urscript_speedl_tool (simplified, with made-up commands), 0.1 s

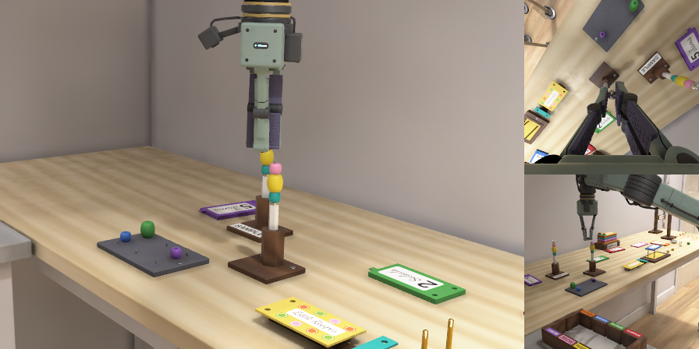R 5 166 937, 0 100 1, 13 -1 99, 12. Camera 343, 1 23 97, 100 -3 0

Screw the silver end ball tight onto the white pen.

speedl(in_tool([-0.058, -0.050, -0.033, 0.05, -0.06, -0.18]), a=5)
rq_move(239)
